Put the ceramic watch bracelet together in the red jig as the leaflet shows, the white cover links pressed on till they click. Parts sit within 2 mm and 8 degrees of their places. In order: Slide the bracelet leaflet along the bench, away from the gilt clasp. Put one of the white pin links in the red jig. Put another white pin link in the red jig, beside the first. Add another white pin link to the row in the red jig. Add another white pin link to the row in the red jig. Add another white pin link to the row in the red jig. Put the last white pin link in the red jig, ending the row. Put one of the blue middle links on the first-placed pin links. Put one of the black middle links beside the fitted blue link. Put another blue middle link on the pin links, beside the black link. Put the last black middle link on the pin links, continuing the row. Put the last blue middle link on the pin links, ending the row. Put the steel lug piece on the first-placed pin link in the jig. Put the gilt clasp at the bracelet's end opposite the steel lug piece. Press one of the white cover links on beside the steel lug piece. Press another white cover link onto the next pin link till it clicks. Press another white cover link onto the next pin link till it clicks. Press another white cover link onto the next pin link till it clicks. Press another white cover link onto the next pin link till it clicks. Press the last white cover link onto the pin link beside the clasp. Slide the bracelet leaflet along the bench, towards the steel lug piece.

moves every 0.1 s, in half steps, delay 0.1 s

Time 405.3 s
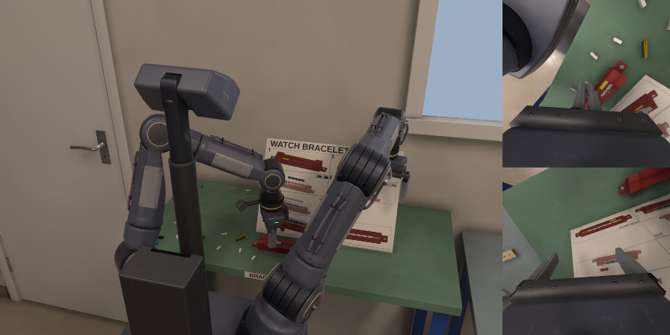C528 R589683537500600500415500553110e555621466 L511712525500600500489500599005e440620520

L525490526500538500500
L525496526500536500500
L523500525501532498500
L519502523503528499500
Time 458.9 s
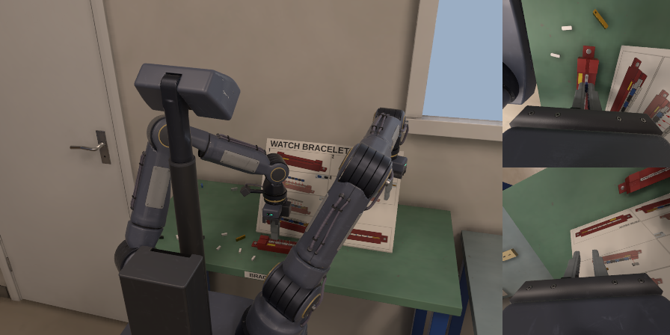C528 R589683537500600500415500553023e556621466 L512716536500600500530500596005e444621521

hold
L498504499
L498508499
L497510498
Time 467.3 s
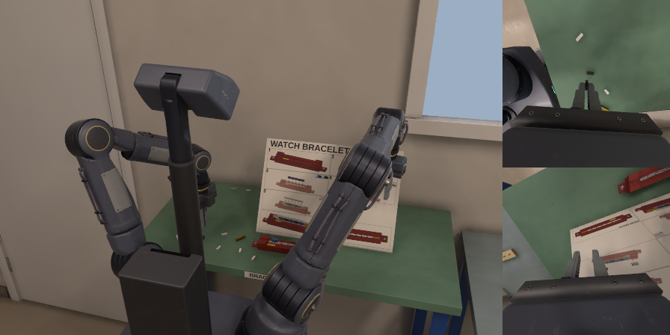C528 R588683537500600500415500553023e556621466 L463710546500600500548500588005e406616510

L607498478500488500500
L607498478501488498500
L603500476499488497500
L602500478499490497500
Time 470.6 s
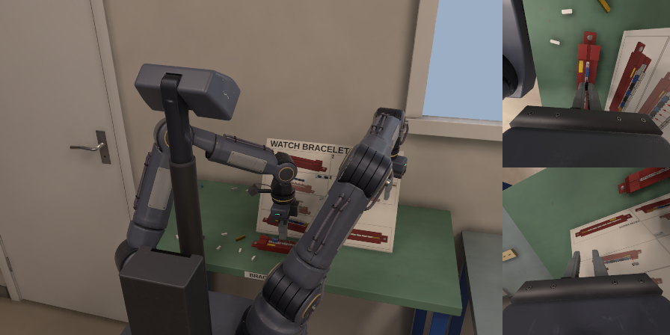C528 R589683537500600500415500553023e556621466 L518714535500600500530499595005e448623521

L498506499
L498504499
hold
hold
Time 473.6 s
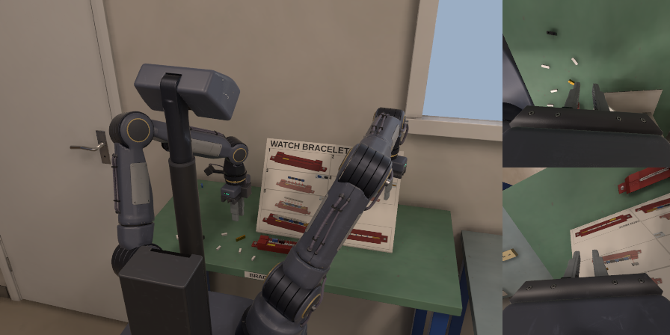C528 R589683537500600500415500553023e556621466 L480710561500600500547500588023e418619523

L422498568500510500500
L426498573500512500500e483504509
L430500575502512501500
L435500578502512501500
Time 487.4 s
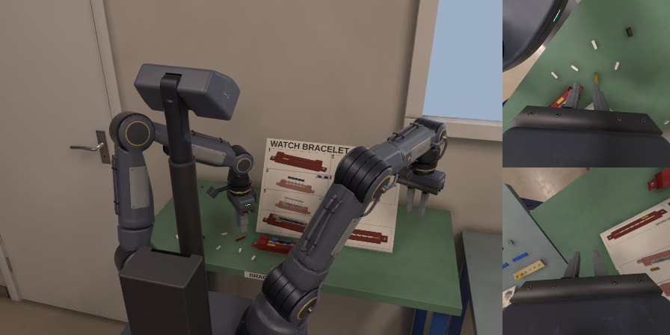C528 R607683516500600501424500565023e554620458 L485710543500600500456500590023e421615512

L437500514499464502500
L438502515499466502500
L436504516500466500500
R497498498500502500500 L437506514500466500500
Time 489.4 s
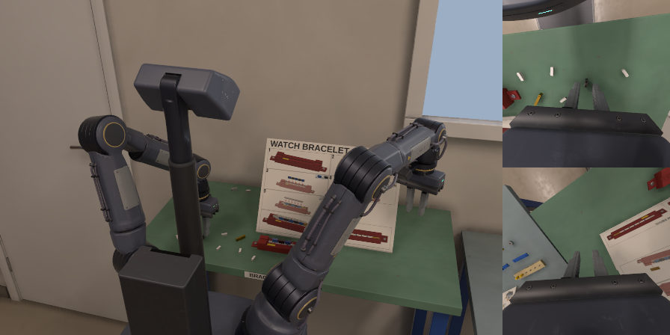C528 R607683516500600500425500566023e554620458 L456720550500600500412500548023e408615508

L498514499500506500500
L498518499500506500500
L498516499
L497512498
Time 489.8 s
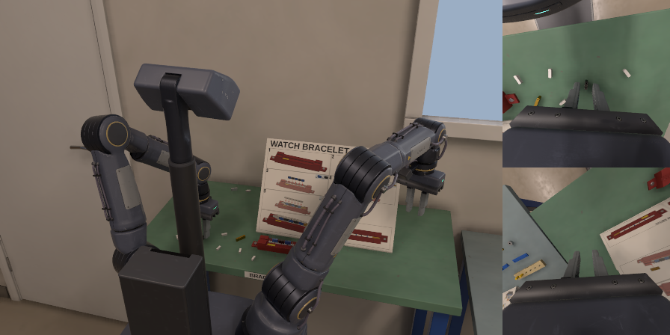C528 R607683516500600500425500566023e554620458 L456723551500600500414500551023e410615510

L497506498
L498502499
hold
L499500497500500500477
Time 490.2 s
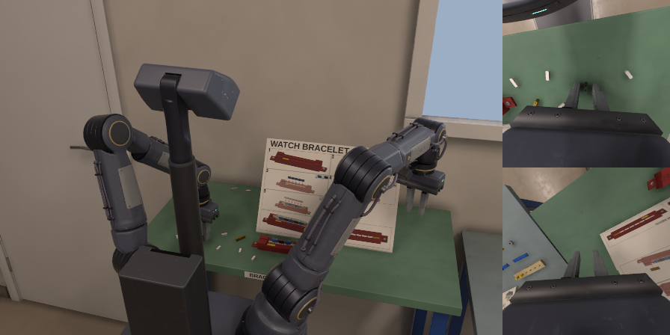C528 R607683516500600500425500566023e554620458 L456724551500600500414500551023e411616510

hold
L498498499
hold
hold
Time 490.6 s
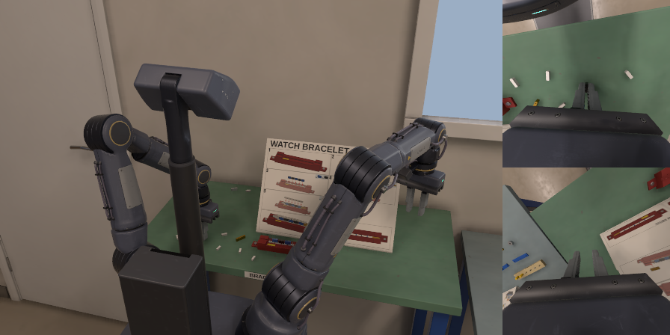C528 R607683516500600500425500566023e554620458 L456724551500600500414500551005e411616510

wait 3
L499484497500502500500
L501470498500506500500
L509458496501514498500
L520454493500524500500
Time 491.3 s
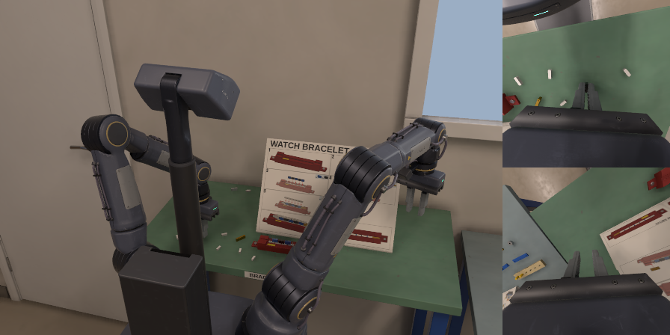C528 R607683516500600500425500566023e554620458 L456720550500600500416500554005e408615508

L539458488500530500500
L556466483500534500500
L565478479500538500500
L567488479500538500500
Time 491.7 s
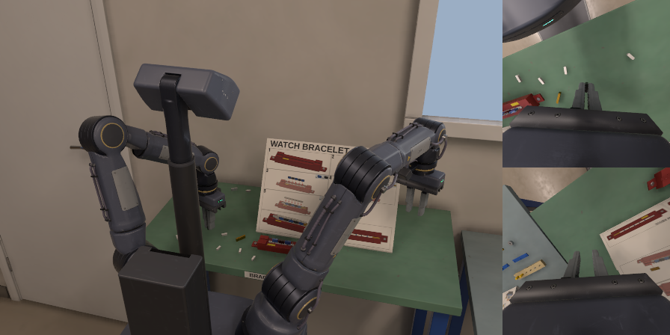C528 R607683516500600500425500566023e554620458 L466712548500600500430500572005e411615509

L572492479500538500500e550498513
L572496479500536500500
L569498480501536498500
L569500480501538498500
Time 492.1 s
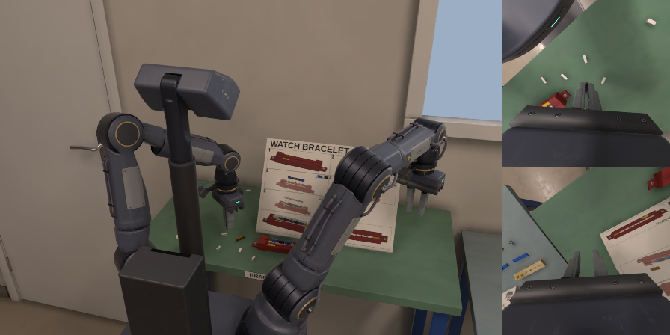C528 R607683516500600500425500566023e554620458 L482710544499600500453500588005e422615512

R498498499 L569500480498536499500
L572500479498536499500
L569498480501536498500
L569498480501536498500
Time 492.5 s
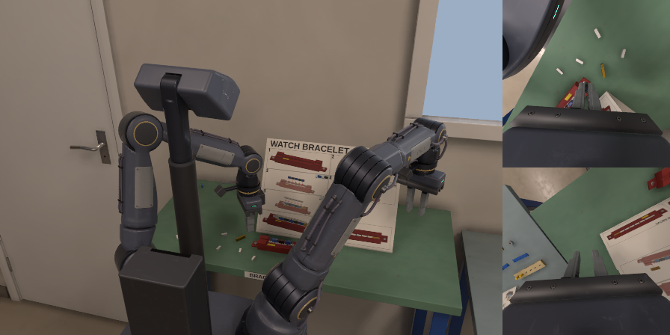C528 R607683516500600500425500566023e554620458 L498710540499600500479500598005e433617516

L569498480500538500500
L568500481500536500500
L566500480501536498500
L562500480501534498500
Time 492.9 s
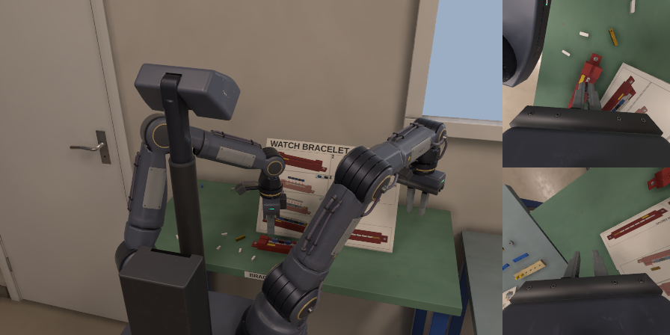C528 R607683516500600500425500566023e554620458 L513710536499600500507500600005e445621518

L554500482499528497500
L545502486498524499500
L531506490500516500500
L522508494500508500500
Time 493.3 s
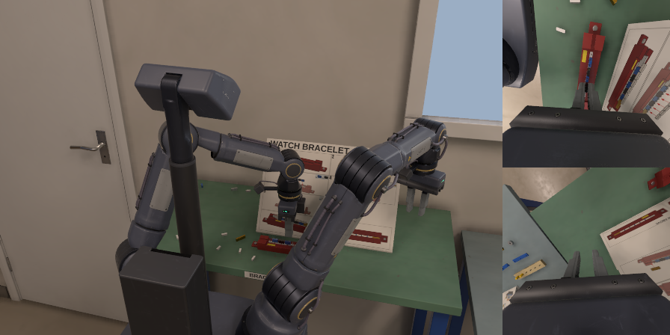C528 R607683516500600500425500566023e554620458 L525711533499600499527501596005e453624520

L509508496501504498500
L501506498
hold
L498500499
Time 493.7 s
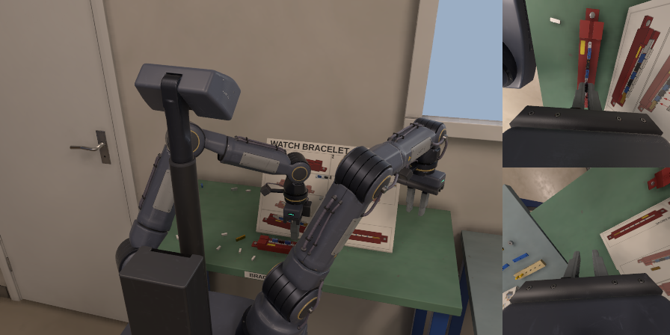C528 R607683516500600500425500566023e554620458 L527713532500600500530500596005e455625520

hold
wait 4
L497502498
L497504498
L496506500
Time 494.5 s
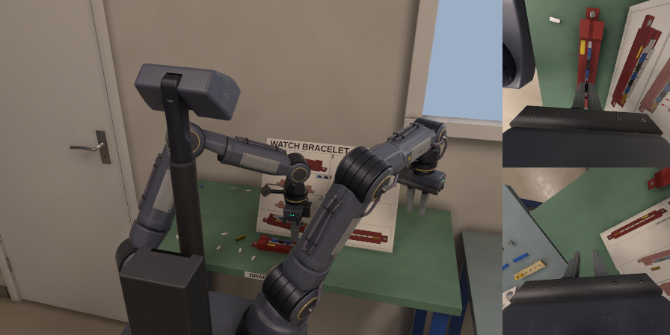C528 R607683516500600500425500566023e554620458 L527714532500600500530500596005e455625520

L497506501
L498506499
L498508499
hold
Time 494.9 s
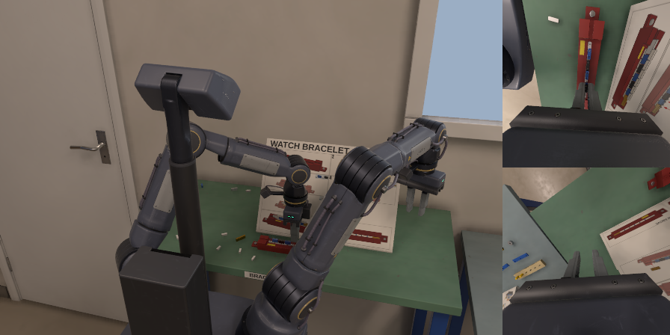C528 R607683516500600500425500566023e554620458 L527715532500600500530500596005e456626520

hold
hold
L497504498
L497508498
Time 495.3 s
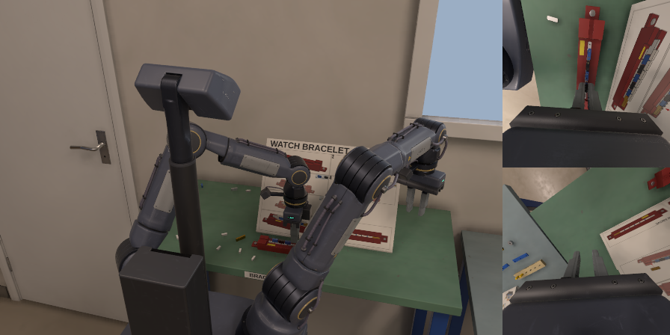C528 R607683516500600500425500566023e554620458 L527716532500600500530500596005e456626521

L498510499
L498508499
L498506499
L498502499500500500518
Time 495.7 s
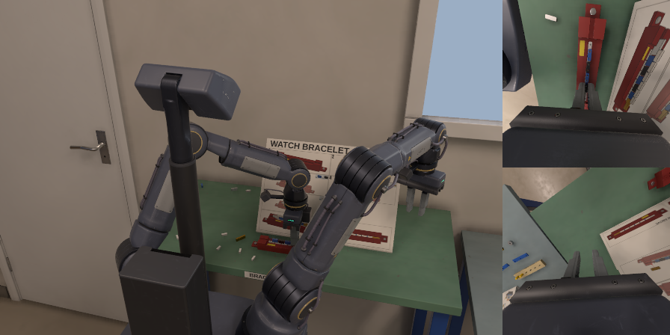C528 R607683516500600500425500566023e554620458 L527718532500600500530500596005e456626521

hold
hold
hold
hold
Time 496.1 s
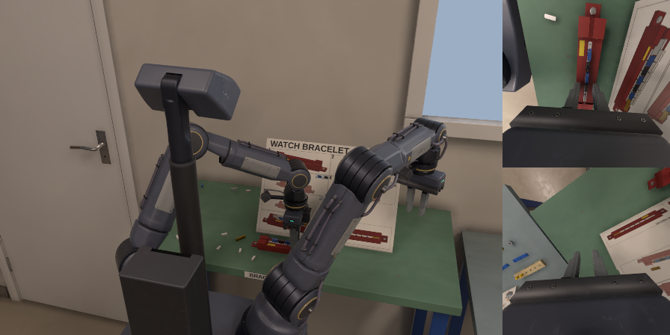C528 R607683516500600500425500566023e554620458 L527718532500600500530500596023e457626521

hold
L497484498
L496468500500498500500
L480464507500490500500
L461470517500478500500
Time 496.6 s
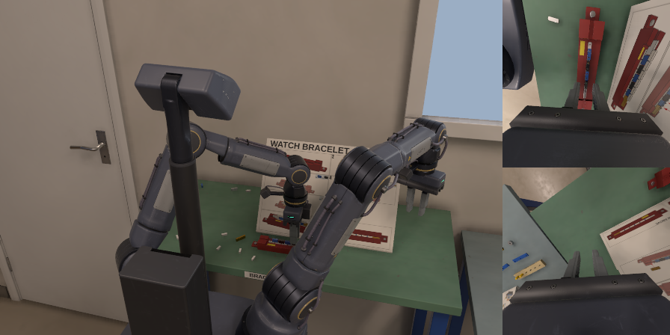C528 R607683516500600500425500566023e554620458 L525713533500600500527500596023e454625520

L443480527500470500500
L431488532502466501500
L429496536502464501500
L431498541503464499500
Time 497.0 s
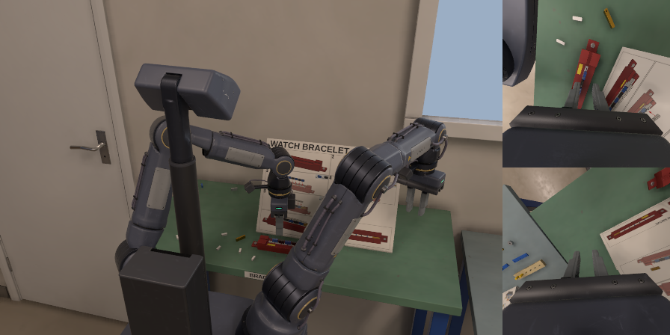C528 R607683516500600500425500566023e554620458 L512710540500600500502500600023e443621519

L434498547501464498500
L438498552500464500500
L441498559502464501500
L445500561502464501500
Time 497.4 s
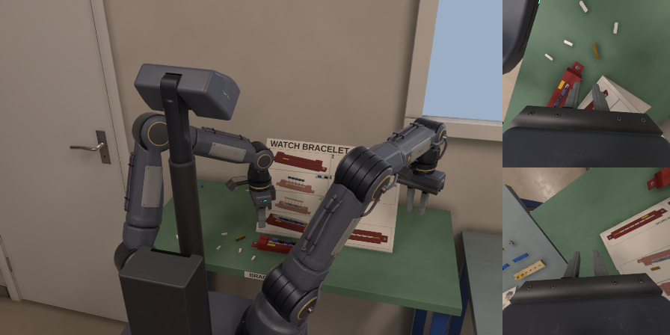C528 R607683516500600500425500566023e554620458 L498710553500600501472499596023e435619520

L451500562500464500500
L452498567500462500500
L455498567503464499500e496502507
L455498567503464499500
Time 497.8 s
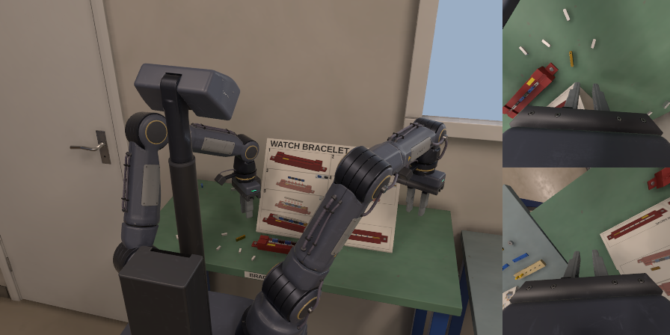C528 R607683516500600500425500566023e554620458 L489711565500600501450499586023e432619522

L457498568503464499500
L456500569502464501500
L456500569503464499500
L457498568503464499500
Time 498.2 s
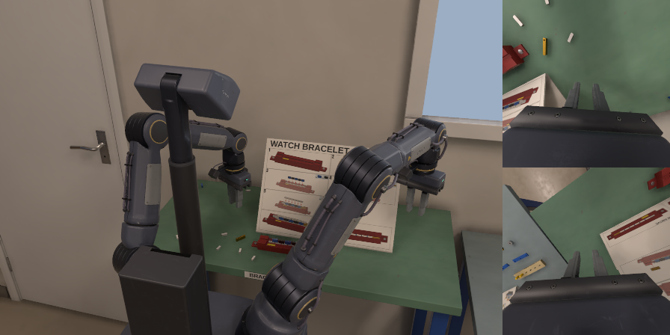C528 R607683516500600500425500566023e554620458 L480710580499600502428498570023e432621525

L457498568501464498500
L458500566501464498500
L457500568503464499500
L456498569503464499500
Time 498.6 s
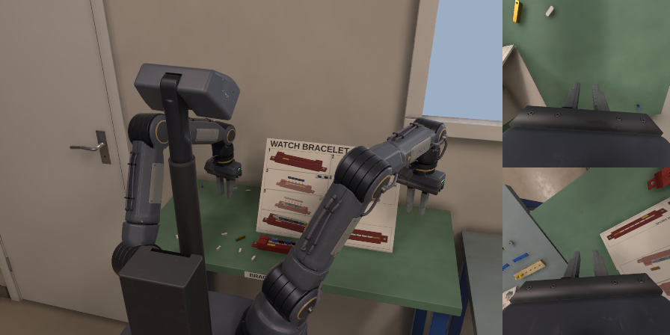C528 R607683516500600500425500566023e554620458 L471710595499600503412498548023e432624531

L459498569501464498500
L458500566501464498500
L457500568503464499500
L456500569503464499500
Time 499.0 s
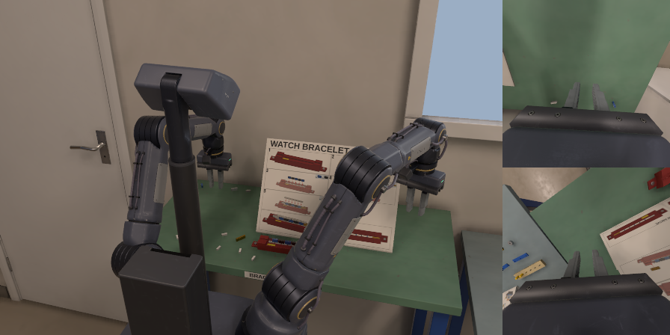C528 R607683516500600500425500566023e554620458 L462710610499600504403498522023e433629539

L457500568503464499500
L458504566501464498500
L459508564501466498500
L464514560503468499500
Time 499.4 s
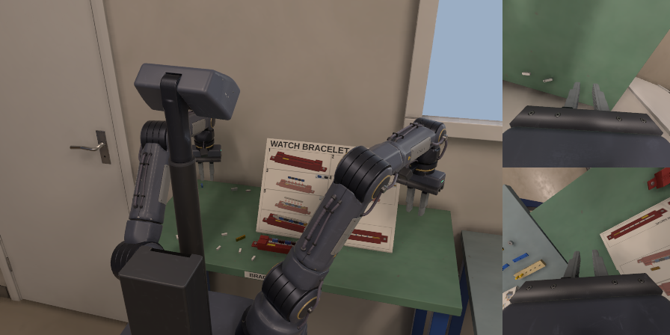C528 R607683516500600500425500566023e553620458 L453711625499600504400499496023e434637548

L471520548503472499500
L476524535501478498500
L485526519501484498500
L492526509503490499500
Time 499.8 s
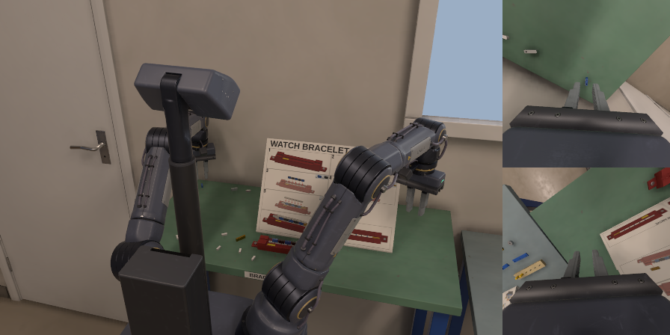C528 R607683517500600500425500566023e553620458 L448717633499600504402500478023e434644554

L496518502
L498510499
hold
hold
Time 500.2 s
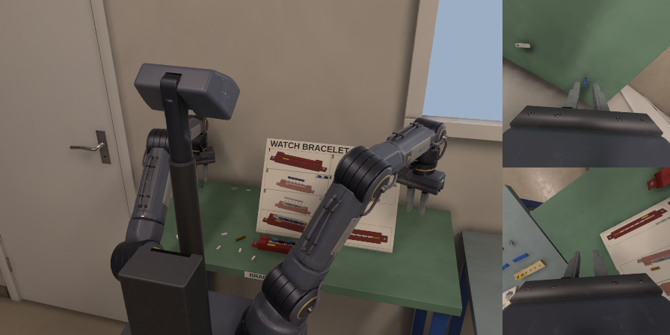C528 R607683516500600500425500566023e553620458 L448720634499600505403500477023e435645555

hold
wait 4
L498506499
L499514497
L499518497500502500500
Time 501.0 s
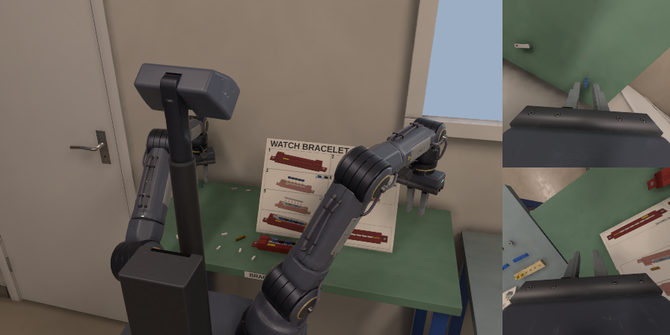C528 R607683516500600500425500566023e553620458 L448721633499600505403500477023e435645555

L499516497
L499512497
L498506499
hold
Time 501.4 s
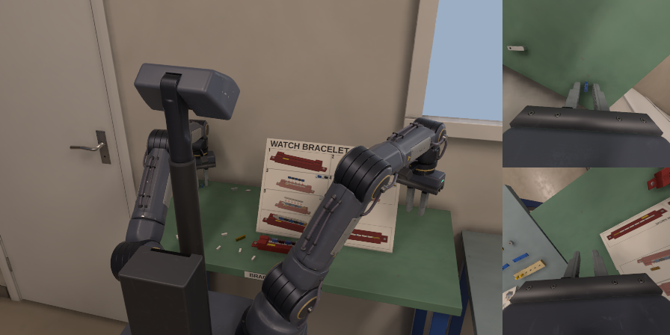C528 R607683516500600500425500566023e553620458 L448724633499600505403500478023e435646555

hold
L499498497500500500477
hold
hold
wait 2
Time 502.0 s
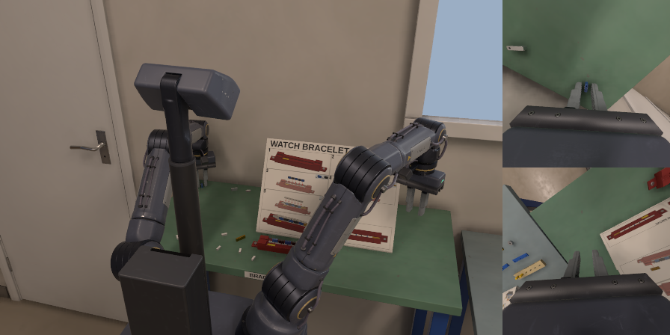C528 R607683516500600500425500566023e553620458 L448724633499600505403500478005e435646555

hold
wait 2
L498484499
L499468497500504500500
L505456487500514500500
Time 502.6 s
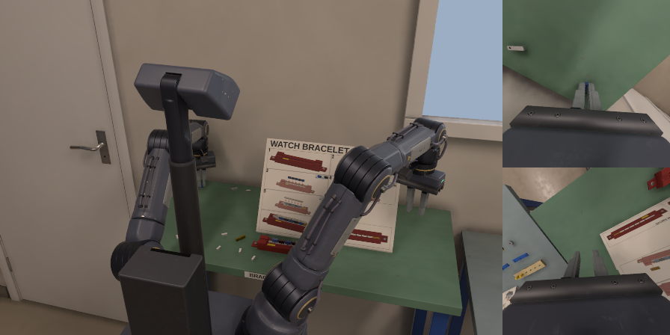C528 R607683517500600500425500566023e553620458 L448722633499600505402500478005e435645555

L514452476500522500500
L525456457497530501500
L534466441497534501500
L539476432497536501500
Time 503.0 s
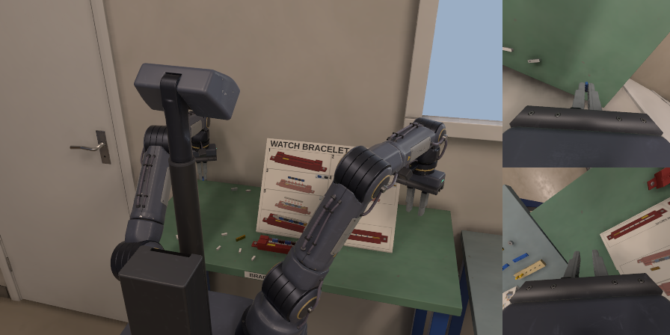C528 R607683516500600500425500566023e553620458 L452713627499600504400499496005e434637548

L541486429497536501500
L543494428500536500500
L543498428500536500500
L541498429498534499500
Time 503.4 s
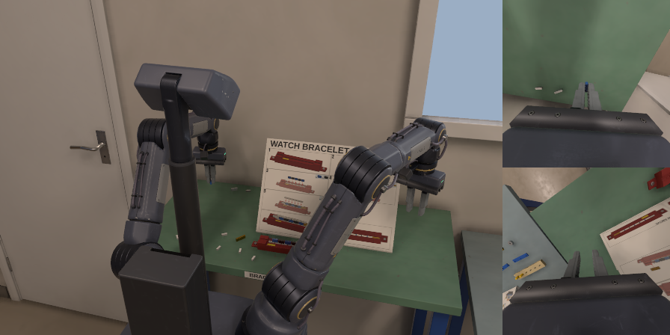C528 R607683516500600500425500566023e554620458 L462710612500600504403499523005e433629539

L541498429497536501500
L542498430497536501500
L542498430498536499500
L542498427498536499500
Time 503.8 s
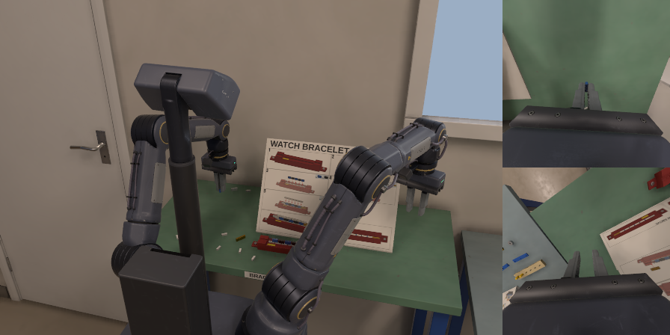C528 R607683516500600500425500566023e554620458 L472710597501600503412499548005e432624532

L542500427498536499500
L542500430500534500500
L543498428500536500500
L541498429498536499500
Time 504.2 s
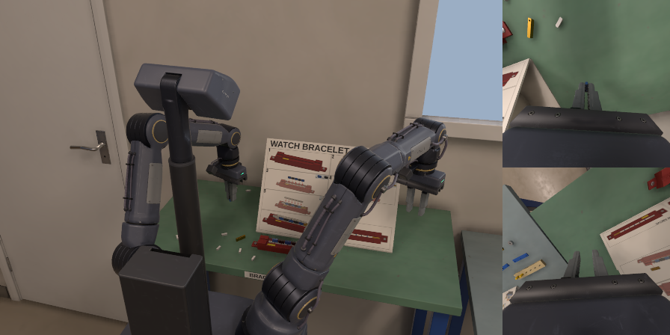C528 R607683516500600500425500566023e554620458 L481711581501600502428499570005e431621526

L541498429498536499500
L542500427498536499500e508492477
L542498430501534498500
L542498430501534498500
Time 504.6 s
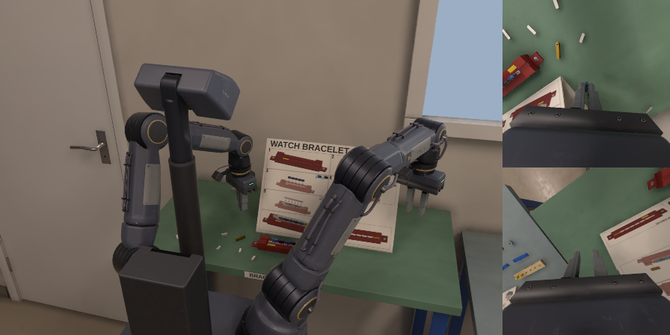C528 R607683516500600500425500566023e554620458 L491711566502600501450500587005e432619521

L542498430498536499500
L546498432498536499500
L549500434500536500500
L553500438501536498500
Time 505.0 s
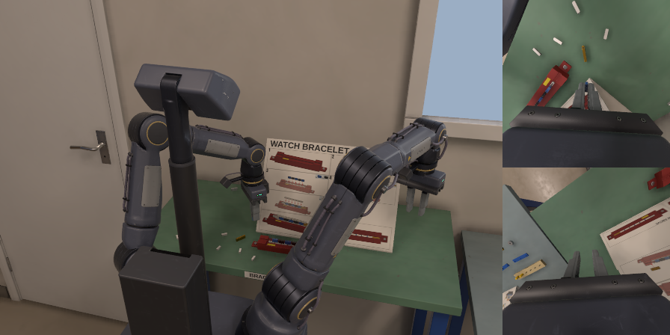C528 R607683516500600500425500566023e554620458 L501710552503600500474500597005e436619519

L557498440499536497500
L561498445499536497500
L564498452499534497500
L563500458501534498500
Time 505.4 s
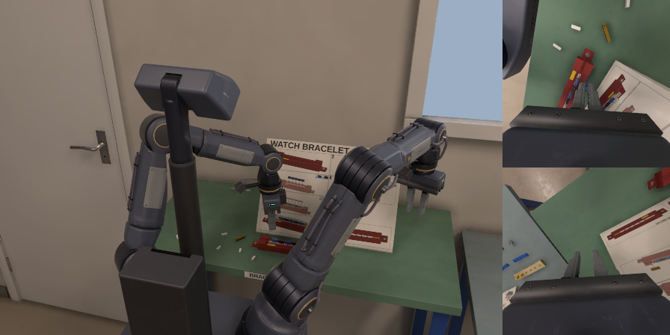C528 R607683516500600500425500566023e554620458 L514710540504600500501500600005e444621519

L562500464501532498500
L556500470501528498500
L546502476499524497500
L533506482499516497500
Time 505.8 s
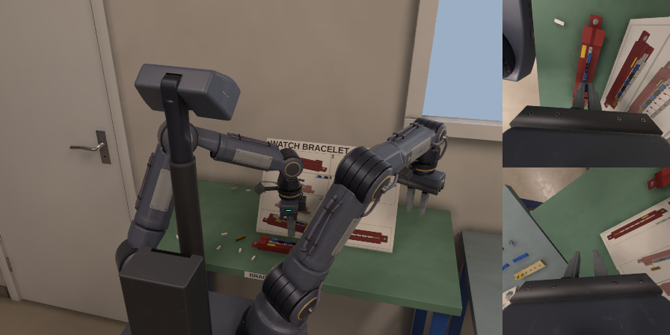C528 R607683516500600500425500566023e554620458 L528711532505600499524500597005e453624520

L520508489501508498500
L508508493
L502506497
L498504499
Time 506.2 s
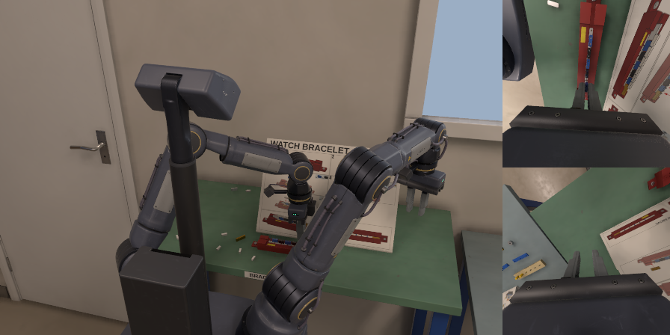C528 R607683516500600500425500566023e554620458 L532712531505600499529500596005e456626520

hold
hold
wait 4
L497500498
L497504498500502500500
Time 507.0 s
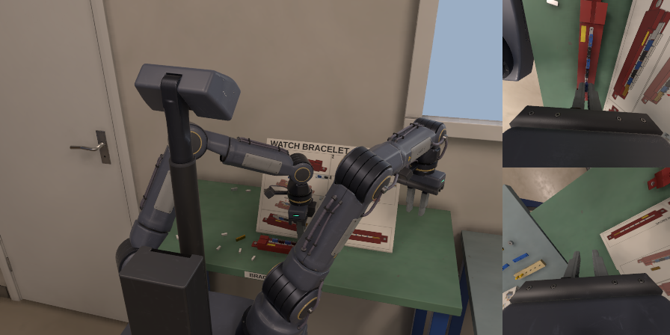C528 R607683516500600500425500566023e554620458 L532713531505600499529500596005e456626520

L497506498
L497506498
L498506499
L498508499
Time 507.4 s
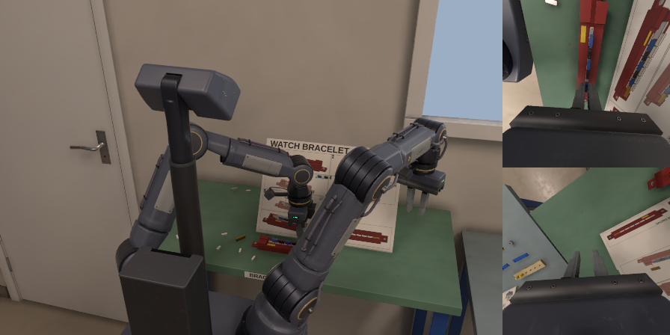C528 R607683516500600500425500566023e554620458 L532715530505600499530500595005e457626520

hold
hold
hold
L498504499
L498508499
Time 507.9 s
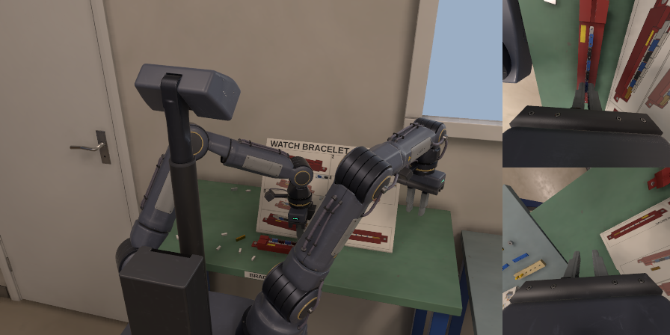C528 R607683516500600500425500566023e554620458 L532716530505600499530500595005e457627520

L498510499
L497508498
L497506498
L498504499500500500518
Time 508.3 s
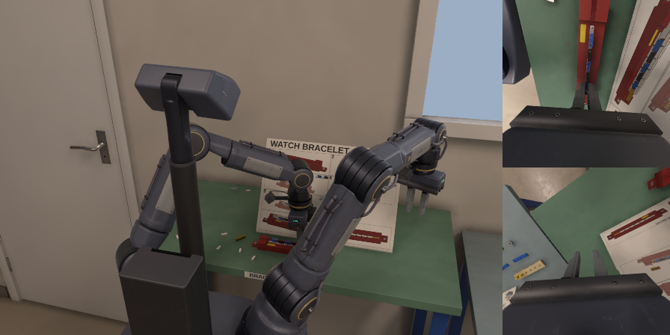C528 R607683516500600500425500566023e554620458 L532718530505600499530500595005e458627521

hold
hold
hold
hold
